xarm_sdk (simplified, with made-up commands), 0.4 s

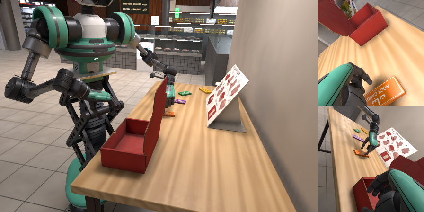R 400 -184 133, 3 21 -98, 18 96 21, 31, tips 15 24 124, 21 70 126, 4 70 125, -13 71 122, -27 72 109. L 401 206 39, 0 1 -100, -57 82 1, 34, tips 15 -13 124, 15 -79 125, 6 -44 73, -10 -40 65, -21 -39 58. Base. Camera 1034 -599 487, -59 71 -39, 76 65 4
right.set_servo_cartesian([400.4, -184.3, 132.5, 167.8, -0.4, 169.6])
right.set_gripper_position(272)
right.move_thumb(15.2, 23.9, 124.2)
right.move_index(20.7, 69.7, 125.6)
right.move_middle(4.1, 69.7, 124.9)
right.move_ring(-12.6, 70.5, 122.0)
right.move_little(-27.4, 72.1, 109.0)
left.set_servo_cartesian([401.3, 206.2, 38.7, 179.6, 0.2, -145.6])
left.set_gripper_position(297)
left.move_thumb(15.1, -12.9, 124.3)
left.move_index(15.3, -79.4, 125.2)
left.move_middle(6.2, -43.5, 73.2)
left.move_ring(-9.7, -40.2, 64.7)
left.move_little(-21.5, -39.2, 58.4)
base.move(0.0, 0.0, 0.0)

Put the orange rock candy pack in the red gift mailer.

right.set_servo_cartesian([400.4, -184.2, 132.6, 167.8, -0.4, 169.6])
right.set_gripper_position(271)
right.move_thumb(15.3, 23.8, 124.0)
right.move_index(20.7, 70.0, 124.8)
right.move_little(-27.8, 71.9, 109.0)
left.set_servo_cartesian([400.7, 205.9, 9.6, 179.7, 0.4, -145.7])
left.set_gripper_position(365)
left.move_thumb(15.1, -8.1, 124.3)
left.move_index(15.0, -85.1, 125.2)
left.move_middle(6.2, -43.3, 74.7)
left.move_ring(-9.7, -40.2, 66.4)
left.move_little(-21.4, -39.5, 59.9)
